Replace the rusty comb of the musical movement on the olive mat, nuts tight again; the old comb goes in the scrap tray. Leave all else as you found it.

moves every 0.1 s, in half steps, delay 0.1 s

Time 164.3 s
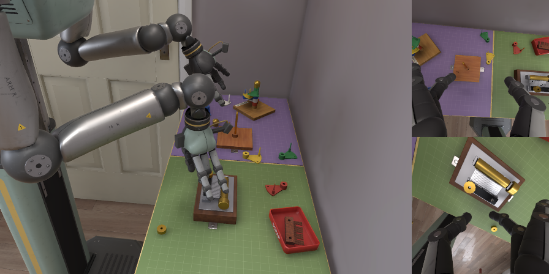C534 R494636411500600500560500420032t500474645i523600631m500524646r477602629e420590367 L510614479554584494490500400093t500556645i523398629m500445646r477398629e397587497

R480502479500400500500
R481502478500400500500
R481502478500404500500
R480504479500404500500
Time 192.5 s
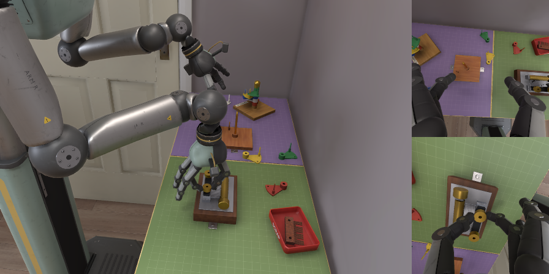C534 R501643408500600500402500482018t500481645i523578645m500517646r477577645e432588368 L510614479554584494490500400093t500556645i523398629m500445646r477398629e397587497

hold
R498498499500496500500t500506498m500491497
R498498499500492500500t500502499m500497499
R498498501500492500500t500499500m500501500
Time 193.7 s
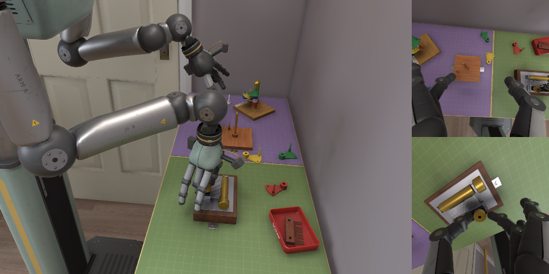C534 R501643407499600500455500411028t500476645i523580644m500521646r477580644e425590370 L510614479554584494490500400093t500556645i523398629m500445646r477398629e397587497

R498498501502396499500i500515490
R498500499500398500500i500511492r500509494
R500500500500394500500i500507495r500508494
R500498500500396500500i500505496
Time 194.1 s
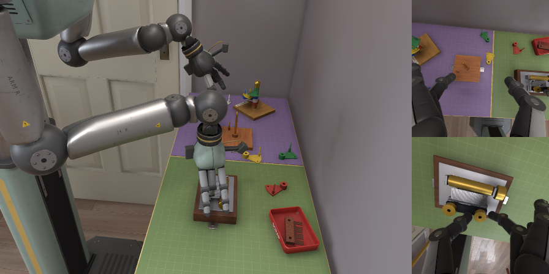C534 R502643407500600500533500405030t500475645i523597633m500522646r477596635e421590372 L510614479554584494490500400093t500556645i523398629m500445646r477398629e397587497

R498498501500396500500
R498500501500394500500r500501499
R498498501502396499500r500501499
R498498501502394499500
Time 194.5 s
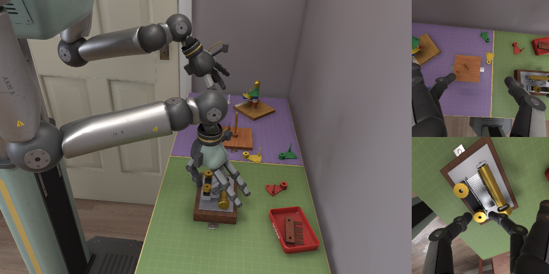C534 R502643407500600500590500456030t500475645i523602630m500523646r477602630e418591375 L510614479554584494490500400093t500556645i523398629m500445646r477398629e397587497

R498498501500394500500r500502498
R498500501500396500500
R498500501500396500500
R498498501500396500500
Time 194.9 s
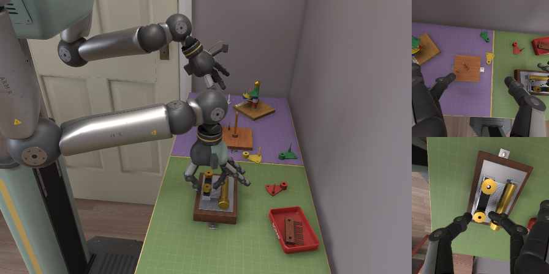C534 R502643408500600500594500533030t500475645i523602629m500523646r477601631e417591378 L510614479554584494490500400093t500556645i523398629m500445646r477398629e397587497

R498498501500396500500
R498500501502396499500
R498500499500394500500
R496498499500394500500
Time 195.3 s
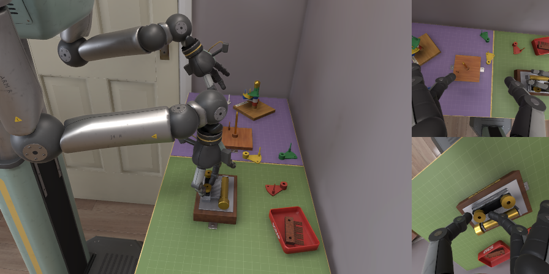C534 R502643408500600500544500590030t500475645i523602629m500523646r477601631e417590382 L510614479554584494490500400093t500556645i523398629m500445646r477398629e397587497

R498498499500394500500
R498498501500396500500
R498498501500396500500
R498498499500394500500e508498514
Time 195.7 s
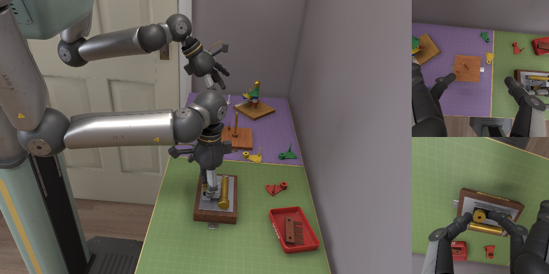C534 R502643408500600500467500594029t500475645i523602629m500522646r477601631e418590386 L510614479554584494490500400093t500556645i523398629m500445646r477398629e397587497

R498498499500396500500e503500503
R498500499500396500500e500500500
R498500499500396500500e502500499
R498498499500396500500e502500499
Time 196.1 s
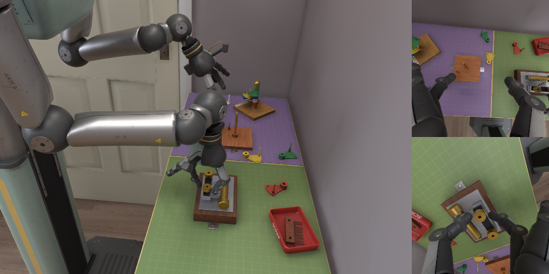C534 R502643407500600500410500543029t500475645i523602629m500522646r477601631e419590388 L510614479554584494490500400093t500556645i523398629m500445646r477398629e397588497

R498498499500400500500t500502500m500499500r500502498e500498500
R498498499502414499500t500505500m500495500e500498500
R499498498502440499500
R500498500500468500500t500502500m500498500r500502498
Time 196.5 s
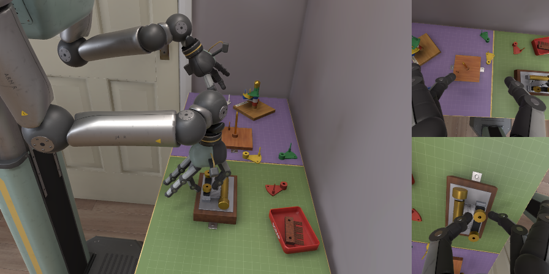C534 R502643407500600500404500472027t500477645i523602629m500521646r477601631e419589388 L510614479554584494490500400093t500556645i523398629m500445646r477398629e397587496

R498500501t500503499i500499501m500496499r500501499
Rt500508497i500494505m500489496r500499501
Rt500512496m500482493r500496503
R498498499500504500500t500512496i500494505r500494505
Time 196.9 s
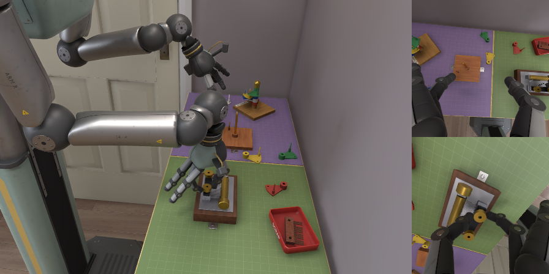C534 R502643407500600500409500458020t500479645i523601630m500518646r477599632e420589389 L510614479554584494490500400093t500556645i523398629m500445646r477398629e397587496

R498498499500516500500t500513496i500494505m500483493r500493505
R498498501500536500500i500493505r500493505
R498498501499566498500i500493505r500494504
R498498501499592498500i500493504r500494504
